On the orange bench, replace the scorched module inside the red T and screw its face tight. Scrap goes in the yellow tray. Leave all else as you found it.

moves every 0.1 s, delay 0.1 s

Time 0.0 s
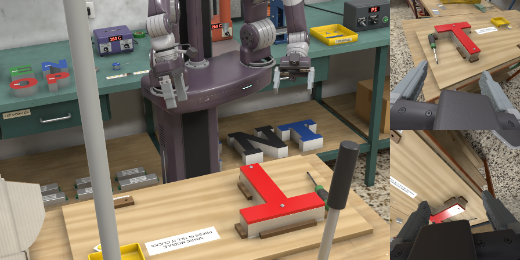C527 R476688660518595473527522594094e466597733 L564693684479539410403504524094e561606754

hold
R500498500 L500498500
R500495500e500495500 L500495500e500495500
R500490500e500489500 L500490501e501490499
R500485501e500484499 L500485501e501485499
R500480501e500481500 L500481500e500481500
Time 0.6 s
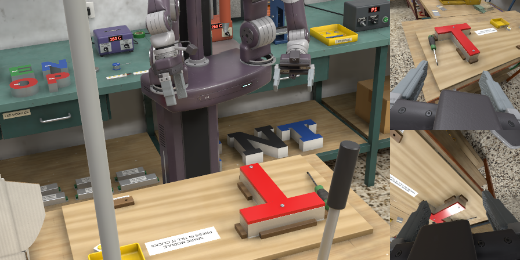C527 R476685659518595473527522594094e466595733 L564690684479539410403504524094e561604755

R500476500e500479502 L500476500e498478502
R500473500e500479503 L500472501e496475505
R500474501e500479503 L500474501e497476504
R499477501e500479501 L500477500e500478500
R500479500e500479500 L500479500e501479499
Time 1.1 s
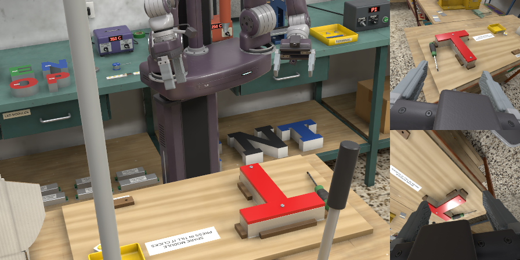C527 R476672660518595473527522594094e466584734 L564677684480540410403504524094e559592756

R500481500e500479499 L500481500e501480499
R500480500e500479499 L500480500e500480499
R500478500e500479500 L500478500e499479500
R500478500e500479500 L499479501e500479500
R500479501e500479500 L499478501e500479500
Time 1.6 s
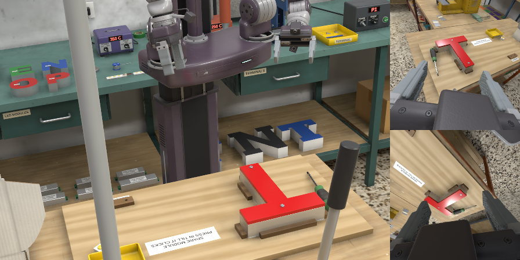C527 R476661659518595473527522594094e466572734 L564666684480540410403504524094e560581756

R500480501e500479499 L500479500e501479499
R500479500e500479500 L500479500e501479499
R500479500e500479499 L500480500e501480499
R500477500e500479501 L500478500e499479501
R500479500e500479500 L500478500e500479500
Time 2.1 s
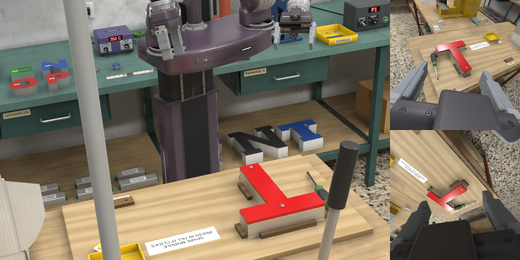C527 R476650659518595473527522594094e466561734 L564655684479540410403504524094e560570756

R500480501e500479499 L500480501e501480499
R500479501e500479500 L500479501e501479500
R500478500e500479500 L500478500e500479500
R500478500e500479500 L500478500e499479501
R500479500e500479500 L500479500e500479500
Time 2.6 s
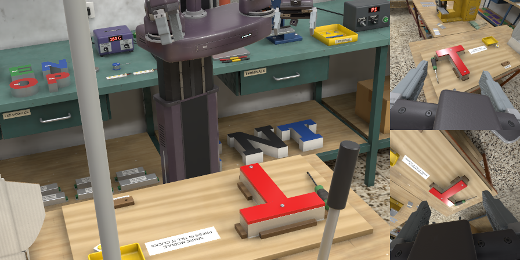C527 R476638659518595473527522594094e466550734 L564644684479540410403504524094e560558756

R500480501e500479500 L500479501e501479500
R500481501e500479498 L500481501e502481498
R500485500e500478496 L500485500e505483495
R500490500e500485496 L500490500e504489495
hold
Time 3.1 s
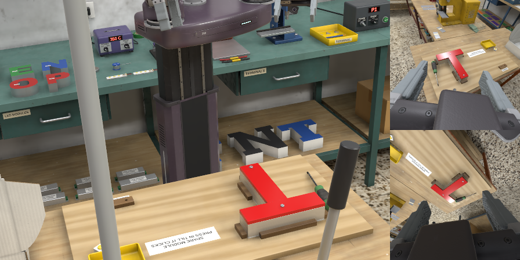C527 R476629660518595473527522594094e466538733 L564634684479539410403504524094e561548755

hold
hold
hold
hold
B502499498
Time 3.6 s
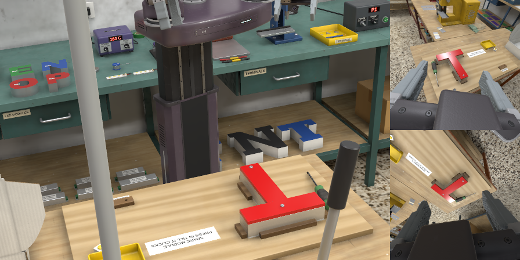C527 R476629660518595473527522594094e466537733 L564634684479539410403504524094e561547754

B510495492
B522488482
B534481471
B543475462
R499502491 B550471457
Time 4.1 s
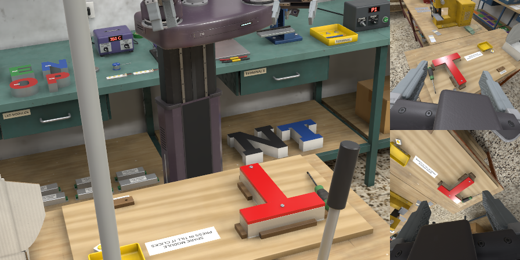C527 R471628651516594471533522592094e465537725 L560633670474539412405504530094e561547741

B553470455
B552471456
B547473460
B539477466
B529484475
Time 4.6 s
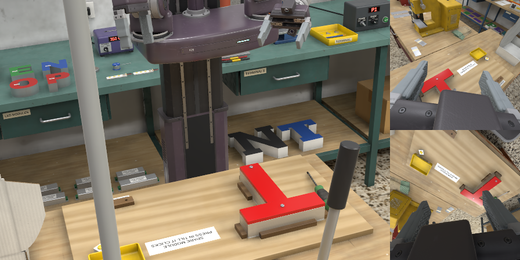C527 R454629623512595470547521586094e460537700 L545634627460540417411504545094e558547701

B517491485
hold
hold
hold
hold
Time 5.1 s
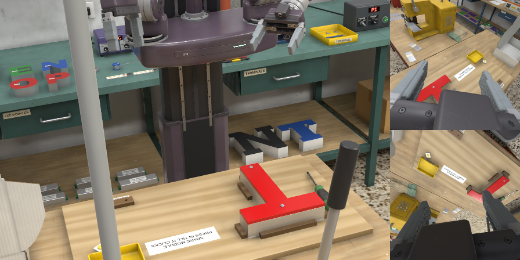C527 R449628619510595469550522584094e458537693 L541634620457539419412504548094e555546689

hold
hold
hold
hold
hold
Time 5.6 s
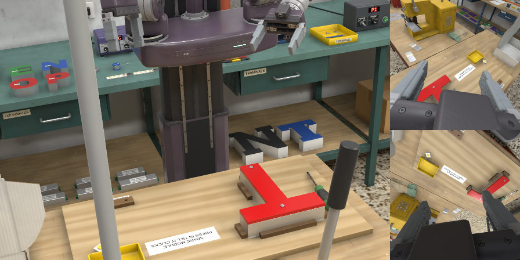C527 R449629618510595469550522584094e458537692 L540634619457540419412504548094e555547688

R506505503500497501497 L501501501502497501496
R512513503500492502493 L501503499506494503492
R520523503500486504500 L501506496511489506500
R528532504499481506496 L503509494515484508496
R534537504499477506500 L504511493517481508500
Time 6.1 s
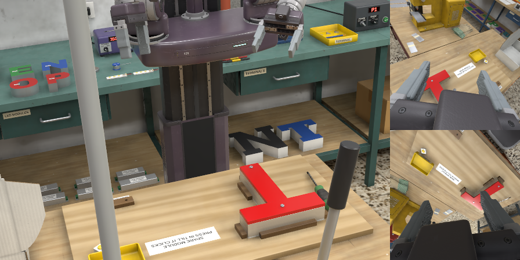C527 R456636619510595471536524590083e456537690 L541636618464547419407493537082e553546689

R537539506499476506496 L504512494517479508496
R538539506498475507500e506510463 L504513494517478508500e493497501
R539539506497474507497 L505513494517477508495
R541537506497474506500 L505512495516476507500
R542536506498475506496 L504512495515476507495
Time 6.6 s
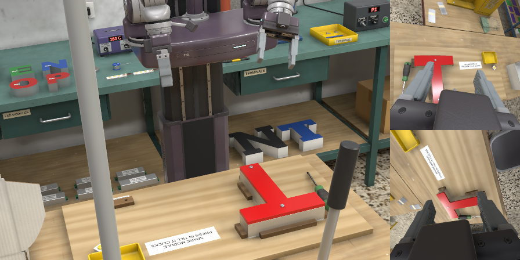C527 R475658621510596473489528595076e458540670 L543643614487568427404474492073e548543690

R543535506497476507500 L502513495515477508500
R544534506496476507495 L502513495515477510496
R543534506496476506500 L502513495516478512500
R543534506496476506496e543534492 L501513496515479513500e500500473
R543533506496477506500 L500512497514481514500
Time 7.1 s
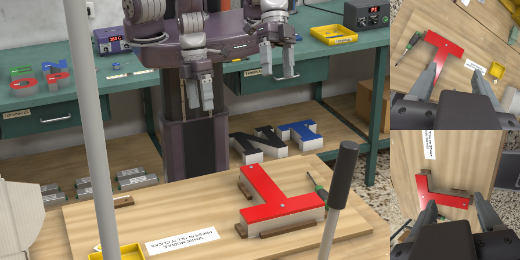C527 R499680624508595471442528577063e487556648 L544651611500587450426467442064e544544680

R542533506496478506496 L498511497513485516496
R544532506496478506500 L495508498511491521500
R545531506495479506495 L493504499509496525500
R546531505495480506500 L493502499507500528500
R546530505495481506496 L493500499507502529500
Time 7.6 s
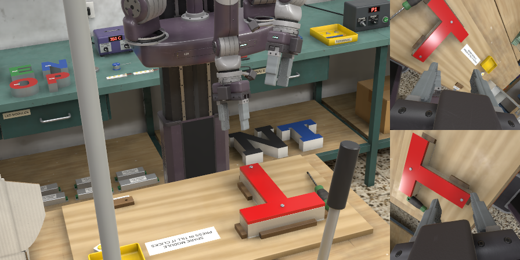C527 R520696626508594467417524550054e507571649 L542655609476591467449459424060e549550675

R547529505494481506500 L493500498507502527500
R547528505494482506495 L494500499507501525497
R548526505494483506500 L495500501505500519497
R549525505494483506495 L496499502503500512500
R549524505494483507500
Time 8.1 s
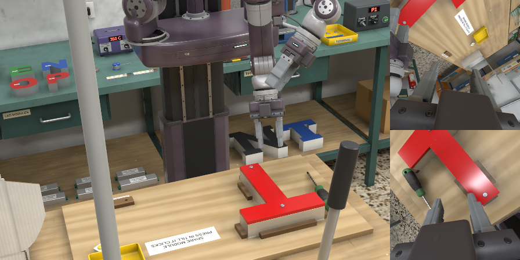C527 R545711628507591460403515518040e525590656 L540656608439576478467450420057e560559665

R549522505494484507500 L498499502501500502500
R549520505494485507500
R545518505494486506500
R534513504495489504500
R522508503497493502497
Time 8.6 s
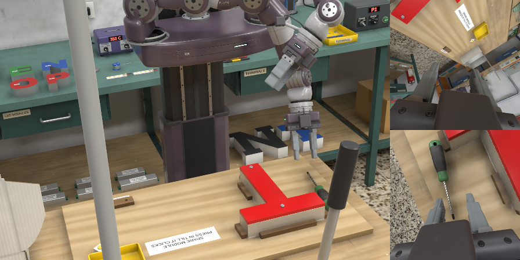C527 R571724631506587451401500489040e533613665 L540656609436574479469450419057e562561664

R512503502499497500497
hold
R500498500
hold
hold
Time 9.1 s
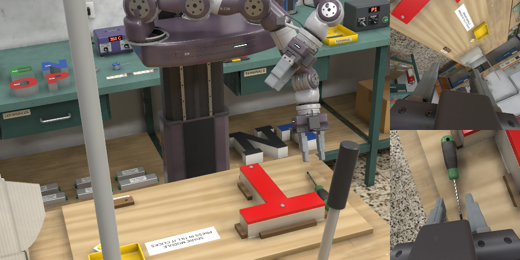C527 R574724631507587451401500486037e534616666 L540656609436574479469450419057e562561664

hold
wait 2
R498498501 L497498501
L496498501
L497499501
hold
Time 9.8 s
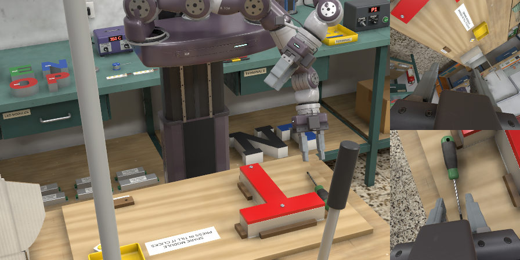C527 R574724631507587451401500486037e534616666 L539655609436574479469450419057e561560664

hold
R499503498
R499508495500499500500
R499514490
R499520487
R499522486
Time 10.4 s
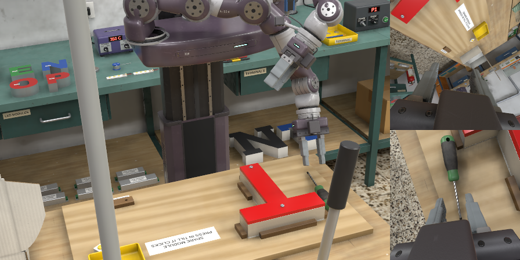C527 R574728629507587451401500485037e533620665 L539656609436574479469450419057e561560664

R500521488
R501518490499499500500
R500514492
R500510494
R500506496
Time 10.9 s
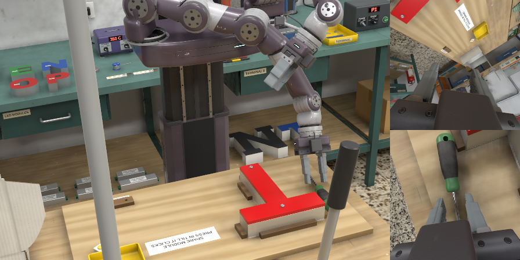C527 R575739623507586450401499485037e531633661 L539656609436574479469450419057e561560664

hold
hold
hold
R498500501500500500463
hold
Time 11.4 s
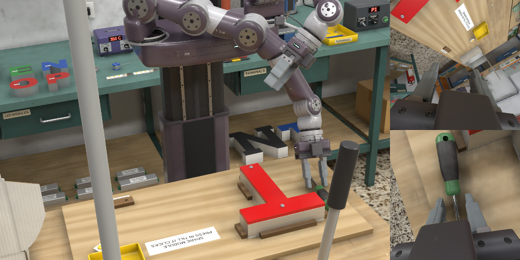C527 R575740621507586450401499485036e530636661 L539656609436574479469450419057e561560664

hold
hold
R498499500
hold
hold
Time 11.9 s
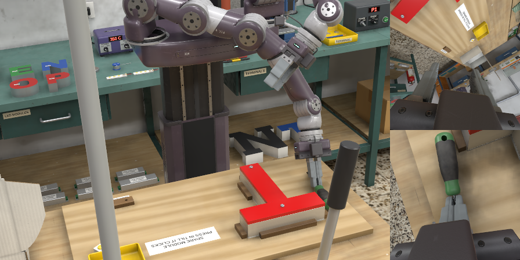C527 R575740621507586450401499485005e530636661 L539656609436574479469450419057e561560664

hold
R498493500
R498486501
R500474501
R499465500
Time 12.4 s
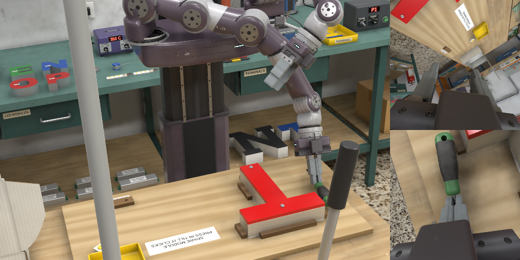C527 R575737621507586450401499485005e531632660 L539656609436574479469450419057e561560664

R494460498498498497500
R488461495495496494500
R481468492492494492500
R477475490490492490500
R474479490488491488500
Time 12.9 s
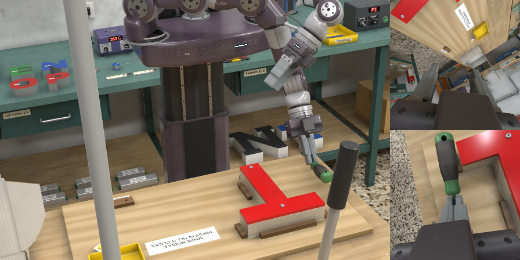C527 R568717618522579443404509475005e531608658 L539656609436574479469450419057e561560664

R469477487485488487500
R463475485482484486500e491499477 Le500500501
R459475485482480488500
R458477486482478491500
R457480486482477494500 L497501500
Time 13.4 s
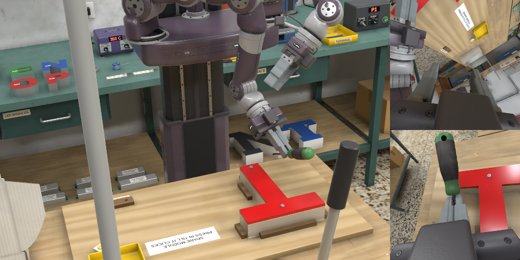C527 R551706611553555435417516446005e526605648 L539656609436574479469450419057e561560664

R456481486482476496500 L495503499
R454483486480475497500 L492506499
R453484486477476498500 L490509498
R453485485474478498500 L488511498
R454486485471481498500 L488511498
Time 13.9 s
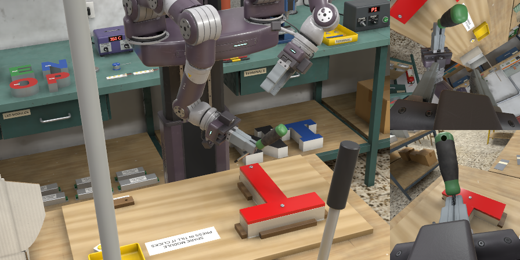C527 R528697604580531450449493414005e495614616 L536659608436574479469450419057e561562662

R457489487470485499500 L489511498
R462492489471489499500 L489512498
R472495492477493499500 L490512499
R483497494484496500500 L492510498
R493498497492498500500 L494507499
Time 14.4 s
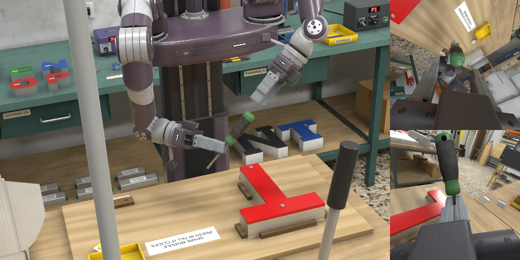C527 R508693598591508460468452418005e453622605 L530666606436574480468450419057e558567657

L497504500
L499501501
hold
hold
hold
hold
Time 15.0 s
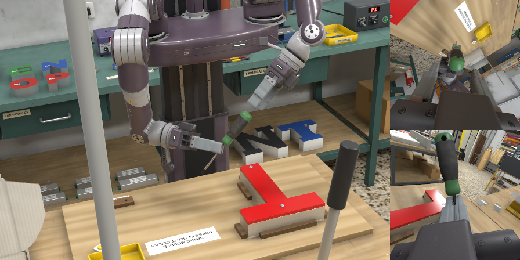C527 R507693598591507460469450419005e452623605 L529668605436574479469450419057e557568657

L501499502
R501499502 L502499502
hold
hold
hold
L497502500
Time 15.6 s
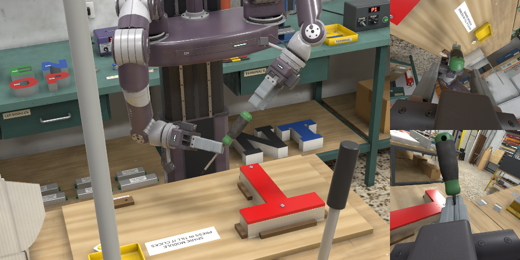C527 R507693598591507460469450419005e452623605 L529667605436574479469450419057e557568657

L493506499
L488512497500500499500
L484516495
L481518494
L481519494
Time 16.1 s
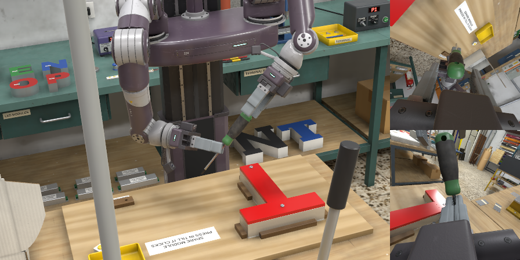C527 R507693598591507460469450419005e452623605 L523674603437575480468451419057e555572654

L484518495
L486515497
L490511498
L494507499
hold
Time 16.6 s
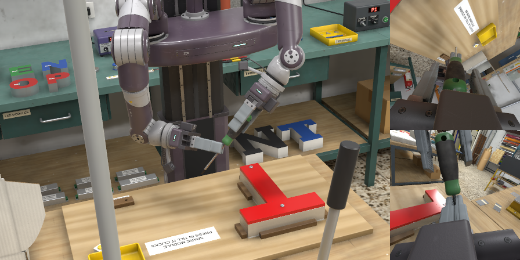C527 R507693598591507460469450419005e452623605 L515682601437575480468451419057e550579649

hold
hold
L500499502500500500460
L500499501500500500460
L500499501500500500460
L501499501500500500490
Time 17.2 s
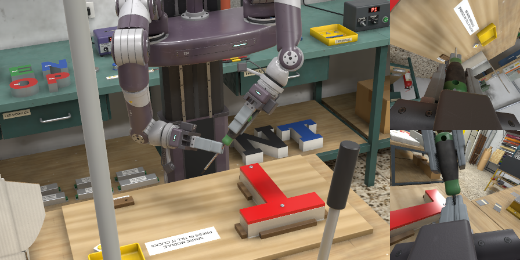C527 R507693598591507460469450419005e452623605 L515682601437575479468451419032e549580648

L501499502500500500490
L501499502499500500490
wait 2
L500499501
hold
L500499501500500500500
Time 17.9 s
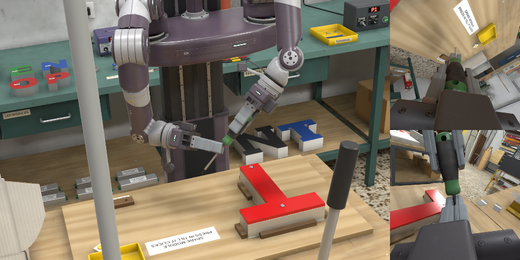C527 R507693598591507460469450419005e452623605 L515682601437575479468450419032e549580648

hold
hold
R501499501500500500533
hold
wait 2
R498498504
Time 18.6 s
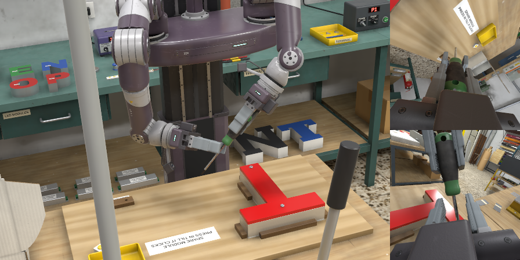C527 R508693598591507460469450419038e453623605 L515683601437575479468450419032e549580648

R493495507
R485491509 L501499503499503499500
R476488511 L501498505496509496500
R466488510 L502497508491518493500
R459488506 L503497512487529490500
